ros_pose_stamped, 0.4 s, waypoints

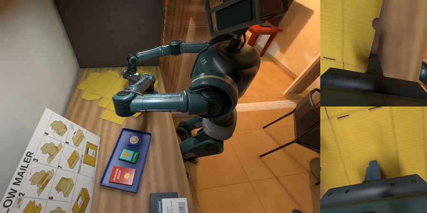R 555 -29 17, -1 27 -96, 100 9 1, 0. L 374 61 14, 0 1 -100, -100 -9 0, 0. Base. Camera 84 661 743, 22 -63 -74, -92 -39 6
right_pose: {position: {x: 0.5545, y: -0.0293, z: 0.0168}, orientation: {x: -0.668, y: -0.731, z: -0.097, w: 0.097}}
right_gripper: {position: 0.0000}
left_pose: {position: {x: 0.3738, y: 0.0606, z: 0.0139}, orientation: {x: -0.739, y: 0.674, z: 0.001, w: 0.003}}
left_gripper: {position: 0.0000}
base: {forward: 0.0000, left: 0.0000, turn_left: 0.000}

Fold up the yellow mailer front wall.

right_pose: {position: {x: 0.5521, y: -0.0299, z: -0.0001}, orientation: {x: -0.668, y: -0.731, z: -0.091, w: 0.100}}
right_gripper: {position: 0.0003}
left_pose: {position: {x: 0.3961, y: 0.0630, z: 0.0408}, orientation: {x: -0.737, y: 0.676, z: 0.005, w: 0.001}}
base: {forward: 0.0001, left: 0.0000, turn_left: 0.000}
